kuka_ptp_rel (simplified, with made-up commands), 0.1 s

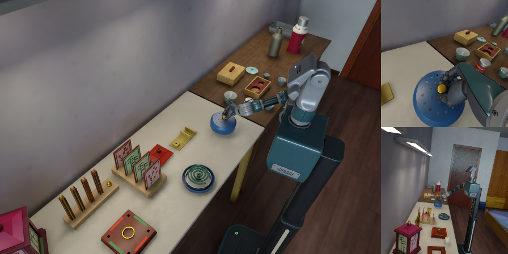R joints -17 72 -18 116 7 -62 132, 437 -408 109, 43 16 -89, 36 -93 1, 17, tips 12 23 124, 26 54 126, 6 56 125, -10 40 60, -21 39 54. Torso joints 901. Base. Camera 108 844 1270, 29 -65 -71, -89 -44 4

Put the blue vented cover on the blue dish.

PTP_REL {A1 1.23, A2 -0.80, A3 -0.73, A4 3.03, A5 -0.45, A6 -2.09, A7 -1.98}
GRIP(1.9)
SET_thumb({thumb_x 1.6, thumb_y -0.1, thumb_z 0.0})
SET_little({little_x -0.4, little_y 1.1, little_z -1.1})
